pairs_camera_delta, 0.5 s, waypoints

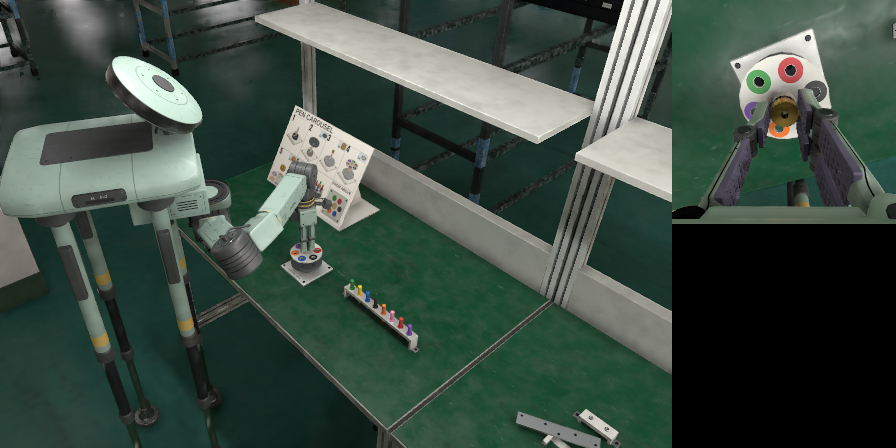R -93 57 1770, 0 80 60, 34 56 -75, 25. Base. Camera 2013, 0 -80 -60

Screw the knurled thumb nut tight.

position x=+0 y=+0 z=+0 rotation rx=+0.0 ry=+50.9 rz=+38.2 grip=-7 | base forward=+0 left=+0 turn_left=+0.0
